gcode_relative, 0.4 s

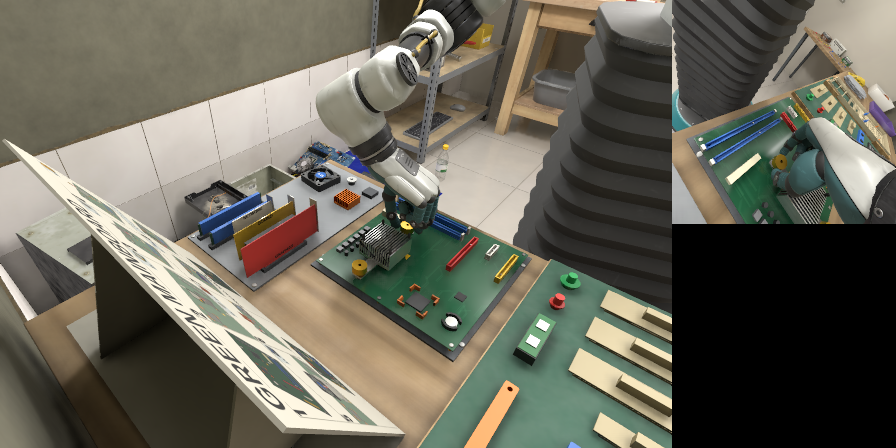R 326 -382 31, 0 0 -100, -7 100 0, 11, tips 15 28 124, 15 65 125, 7 44 74, -10 40 66, -21 40 59. Base. Camera 848 -298 441, -72 -29 -62, -38 92 1

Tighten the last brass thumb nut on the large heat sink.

G91 G1 X0.0 Y0.3 Z-0.6 A0.2 B0.1 C-8.4 S7.0
M100 (thumb) 0.1 2.2 -0.8
M100 (index) -0.1 -3.0 -0.5
